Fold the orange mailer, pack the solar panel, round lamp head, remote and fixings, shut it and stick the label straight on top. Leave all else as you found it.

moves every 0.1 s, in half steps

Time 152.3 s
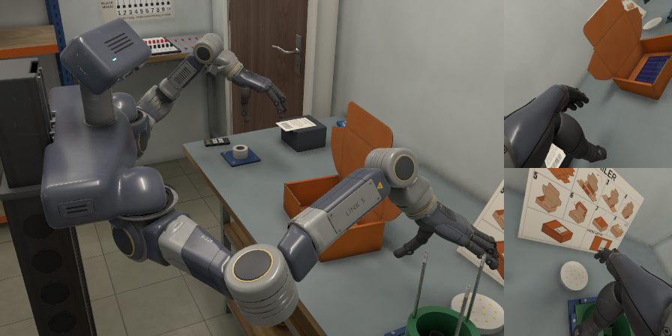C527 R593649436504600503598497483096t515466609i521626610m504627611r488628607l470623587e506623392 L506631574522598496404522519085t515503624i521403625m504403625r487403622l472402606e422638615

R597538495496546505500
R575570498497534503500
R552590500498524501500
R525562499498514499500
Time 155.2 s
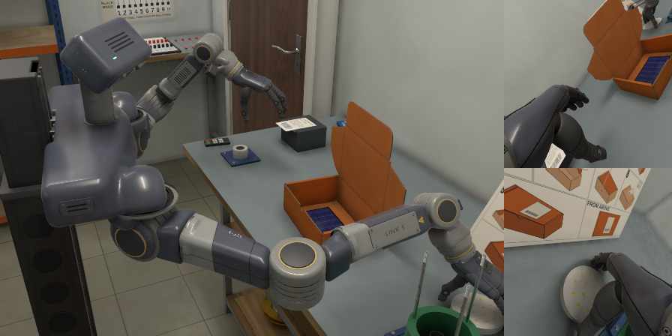C527 R611678435500600500589500455096t515479618i521614619m504616620r488616616l472613596e518635409 L506631574521598496404522519085t515503624i521403625m504403625r487403622l472402606e422638615

R498498499t501499500
Rt502499500
Rt500507504i500491505m500491505r500492505l500492506
Rt499511506i500488506m500488505r500488506l500489507
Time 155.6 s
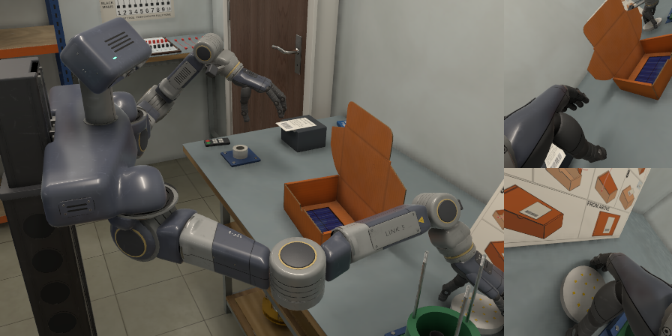C527 R611678435500600500589500455096t516482620i521611622m504611623r488612619l472609599e518635409 L506631574521598496404522519085t515503624i521403625m504403625r487403622l472402606e422638615

R496498499i500486505m500488504r500488505l500490507
Rt500510503i500488502m500489501r500488502l501491505
Rt500511502i500501500m500494501r500489500
Rt500498500i500506499m500494501r500496500l500495502
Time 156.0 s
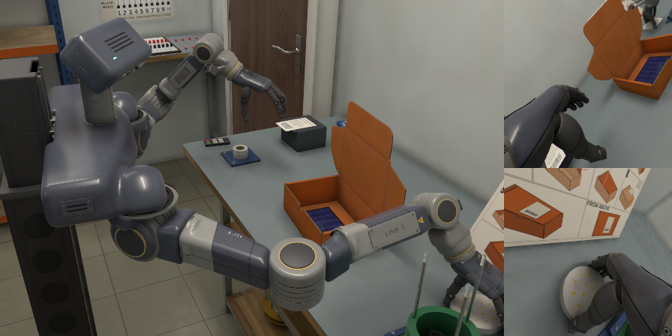C527 R611678435500600500589500455096t515491623i521603625m504602625r488597622l473598606e517635409 L506631574521598496404522519085t515503624i521403625m504403625r487403622l472402606e422638615

Rt500504501i500493501m500497500r500496500l500497501
Rt500513503i499486502m500494500r500498500
Rt500523504i499484502m500494500r500498500
Rt500523504i500490502r500497500
Rt500526504i500486501m500490500l500496502
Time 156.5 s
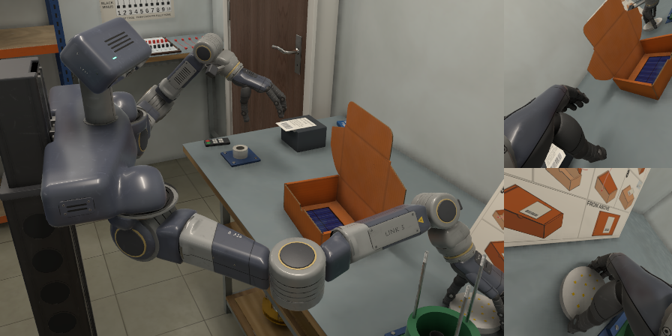C527 R611678435500600500589500455094t516490624i521599625m504600625r488596622l472596606e517635409 L506631574521598496404522519085t515503624i521403625m504403625r487403622l472402606e422638615

Ri500485501
Rt499525504
hold
hold
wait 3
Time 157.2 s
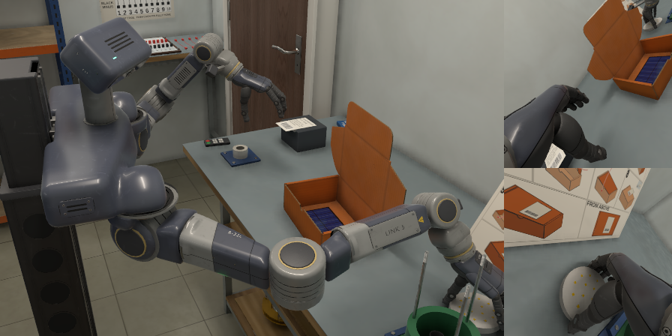C527 R611678435500600500589500455094t515489623i521598625m504599625r488595621l472592608e518635409 L506631574521598496404522519085t515503624i521403625m504403625r487403622l472402606e422638615

R498494499
R498482499
R498452499
R498414499
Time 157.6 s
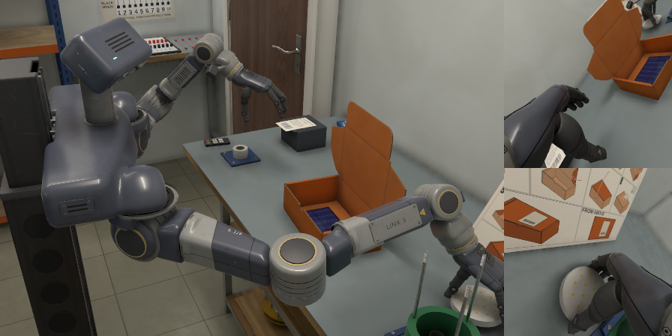C527 R611671435500600500589500455094t515489623i521598625m504599625r488595621l472592608e518632410 L506631574521598496404522519085t515503624i521403625m504403625r487403622l472402606e422638615

R498416499
R498458499
hold
R498500499
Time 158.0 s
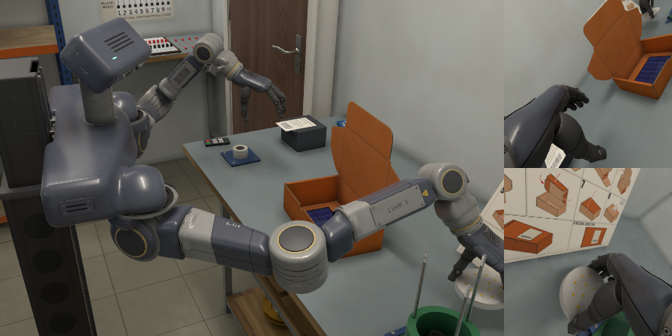C527 R611663435500600500589500455094t515489624i521598625m504599625r488595621l472592608e518628411 L506631574521598496404522519085t515503624i521403625m504403625r487403622l472402606e422638615

hold
hold
R479464500500496500500e494478490
R458434503500492500500e483464472
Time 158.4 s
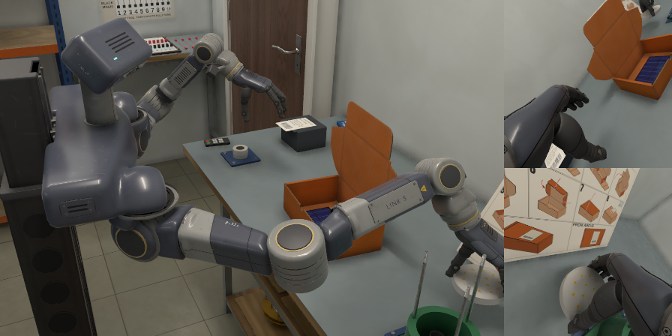C527 R608658435500600500590500457094t515489624i521598625m504599625r488595621l472592608e517626410 L507632574521598496404522519085t515503624i521403625m504403625r487403622l472402606e422638615

R426440507500488500500e469474448
R400466510500484500500
R388482509500482500500
R383486511502480501500e448504432
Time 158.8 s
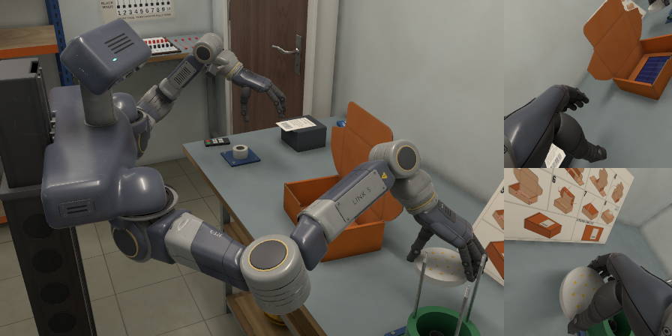C527 R587651437501600500595499468094t515489624i521598625m504599625r488595621l472592608e508623395 L506631574521598496404522519085t515503624i521403625m504403625r487403622l472402606e422638615

R384488516501478502500e448502440
R388488521499478502500e456502455
R407492543499480502500e481504480
R428494567501480502500e505498505
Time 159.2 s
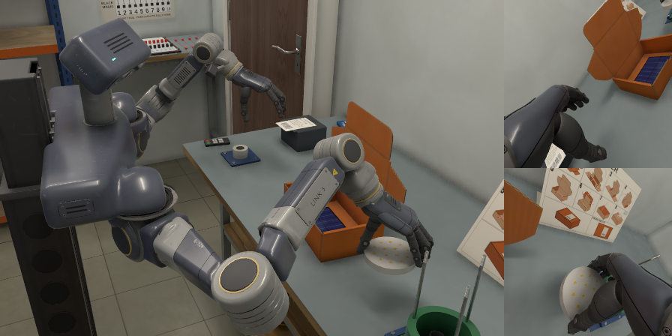C527 R565649445501600500599499483094t515489623i521598625m504599625r488595621l472592608e499623385 L506631574522598496404522519085t515503624i521403625m504403625r487403622l472402606e422638615

R447498593501480502500e531502529
R462500610499480502500
R466500615499478502500
R467500613500478500500
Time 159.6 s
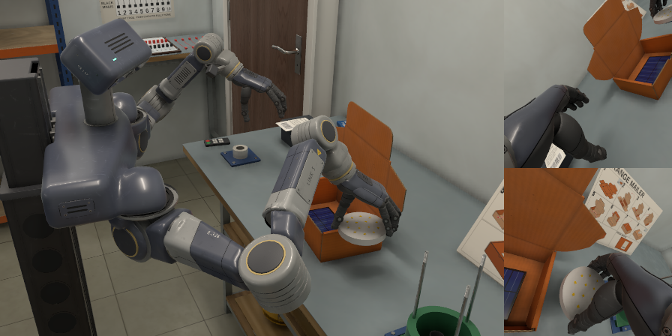C527 R556649469500600499600500500094t515489623i521598625m504599625r488595621l472592608e508623395 L506631574521598496404522519085t515503624i521403625m504403625r487403622l472402606e422638615

R467500613502480501500e545486570
R467500611502480501500e541484578
R467500611500480500500e538488581
R467500611500480500500e534490588
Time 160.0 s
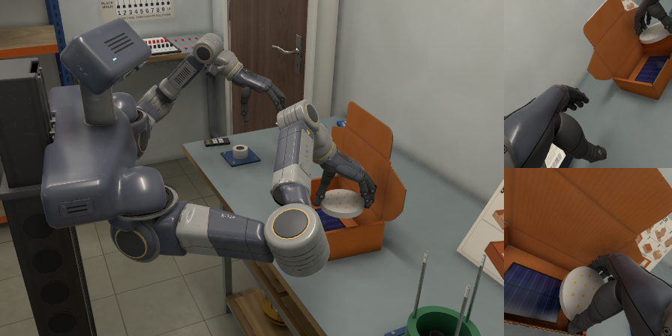C527 R549649494500600499599500515094t515489623i521598625m504599625r488595621l472592608e517620412 L506631574521598496404522519085t515503624i521403625m504403625r487403622l472402606e422638615

R467500613502480501500e528492588
R468502609502480501500t500524504i499486501m501491500r500496500e521494589
R473506590501482498500e515500575
R480514567501488498500e509506556
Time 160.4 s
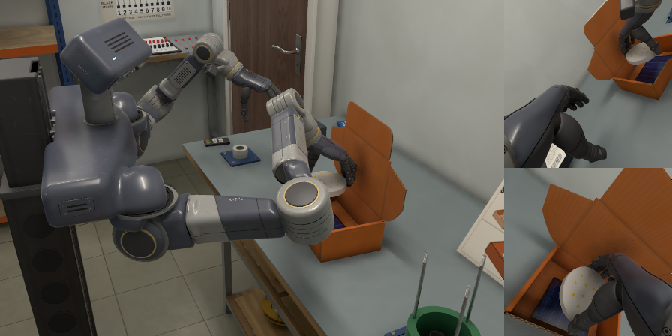C527 R543651516500600499596500529094t515489623i521598625m504599625r487595621l472592608e522618431 L506631574521598496404522519085t515503624i521403625m504403625r487403622l472402606e422638615

R491526539502494501500e506514531
R500536515502496501500e504520507
R501552502e506540500
R499566498
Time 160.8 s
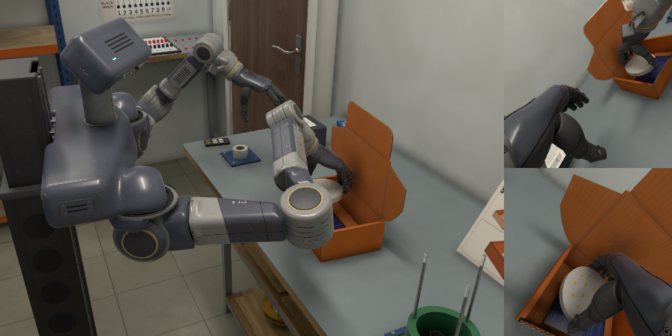C527 R543661520500600500595500531094t515489623i521598625m504599625r487595621l472592608e523623435 L506631574522598496404522519085t515503624i521403625m504403625r487403622l472402606e422638615

R499568498
R499558498
R499544498
R499530498
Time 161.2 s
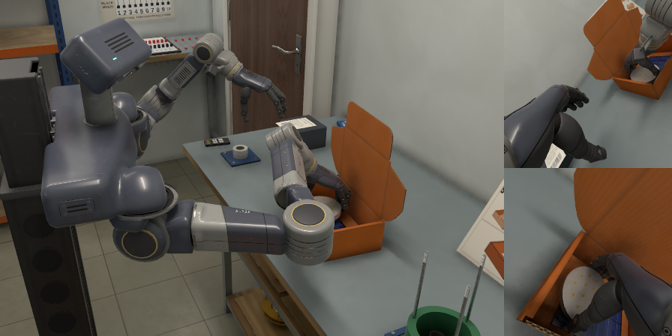C527 R543673520500600500595500531094t515489623i521598625m504599625r487595621l472592608e524631434 L506631574521598496404522519085t515503624i521403625m504403625r487403622l472402606e422638615

R499514498
hold
hold
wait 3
R499498496
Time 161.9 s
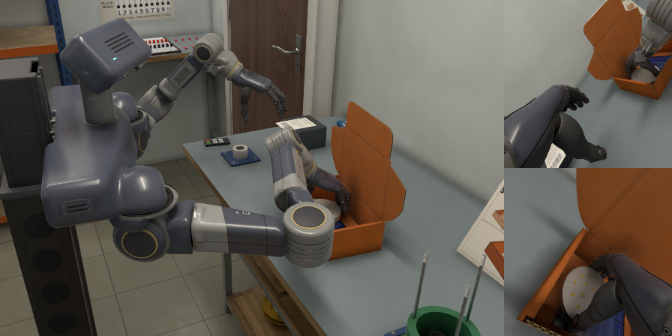C527 R543674520500600500595500531094t515489623i521598625m504599625r487595621l472592608e524633434 L506631574521598496404522519085t515503624i521403625m504403625r487403622l472402606e422638615

hold
hold
hold
R498500499t499512503i499493501m500495501r500498500 Lt500508499i500494500m500492500r500492500l500494497
Rt501500500i500500501m500499500r500500501 Lt500515495i500485495m500484496r500484496l500488493
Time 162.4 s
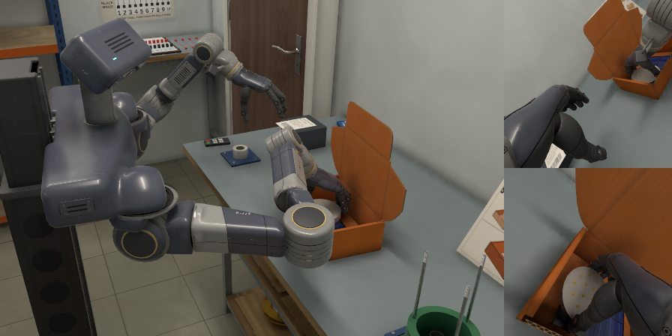C527 R543674520500600500595500531094t515489623i521598625m504599625r487595621l472592608e524633433 L506631574521598496404522519086t515503624i521403625m504403625r487402622l472402606e422638615

Rt500499499i500502500m500502500r500502500l500501499 Lt500518493i500482492m500479492r501484494l500484489
Rt500498499i500503500m500503500r500503500l500503499 Lt501515492i500486492m500485492
Rt499496498i500503500m500504500r500504500l500504499 Lt499509495i500489493r500491495l500493494
Rt500498499i500502500r500503500 Lt499504497i500492494l499496496
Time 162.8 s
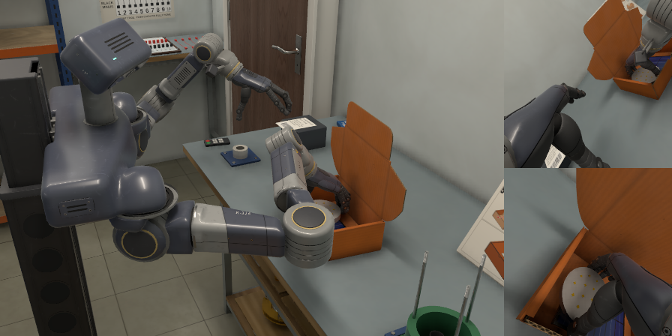C527 R543674520500600500595500531096t515486622i521602625m504602625r487598622l472595607e524633433 L506631574521598496404522519096t516524616i521385620m504381617r488384616l473386595e422638615

Ri500505499m500505500r500507500l500505498 Lt500501499i501493495
Rt500502501r500507500l500510495 Lr500499499
Rt500503502m500502500r500506500 Li500500499
hold
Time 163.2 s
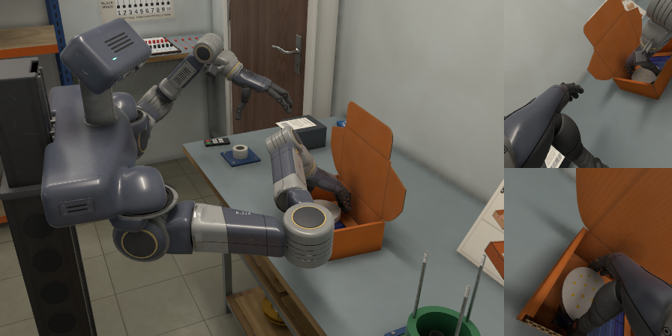C527 R543674520500600500595500531096t515486622i521607624m504607625r487606622l472603603e524633433 L506631574522598496404522519096t515525615i521379615m504380617r488380613l472386595e422638615

Ri500499500
hold
R499490498
R499472498
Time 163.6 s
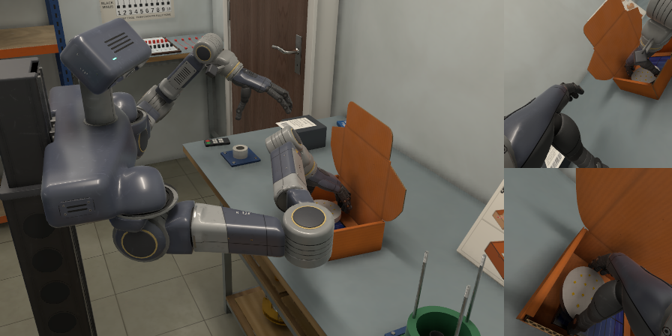C527 R543674520500600500595500531096t515488623i521605624m504606625r487607622l472604602e524632433 L506631574521598496404522519096t515525615i521381616m504380617r488380613l472386595e422638615

R499454498e499472504 L483506522499496502500
R497438497e498462508 L455520564500486506500
R494424498e497462510 L437530595499480510500
R492418498e496460507 L433532602499478510500
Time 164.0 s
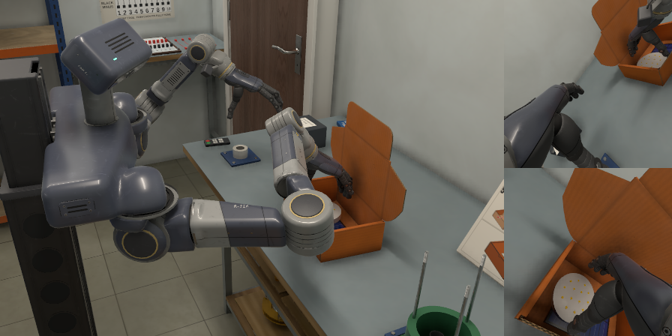C527 R543661520500600500595500531096t515488623i521606624m504606625r487607622l472604602e524625434 L498636587518598497402518510096t515525615i521380616m504380617r488380613l472386595e412643615

R494428467502494499500 L433532600499478510500
R496446416504484495500 L433532600501478513500
R497458377505476491500e470516367 L436530598501478513500e444514485
R495462368507472491500e454528357 L436530597501478513500e446510485
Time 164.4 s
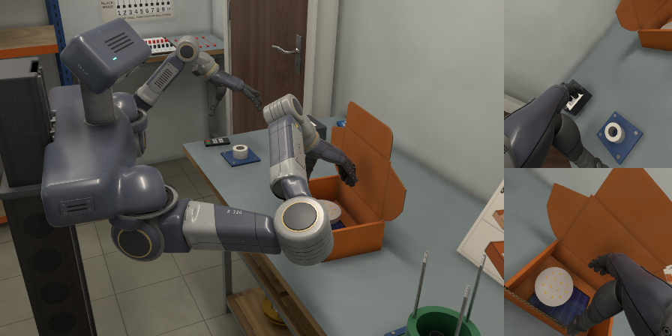C527 R542648504504600502591495541096t515488623i521606624m504606625r487607622l472604602e520623417 L484643610510600499401509493096t515525615i521380616m504380617r488380613l472386595e398649612

R494462370507472491500e441540366 L437540595501480511500e455516483
R494462372507474491500e433552382 L443554588502482509500e462524481
R496462372505474491500e427558397 L453574574502484509500
R496464370505472491500e423558417 L461594558500486506500
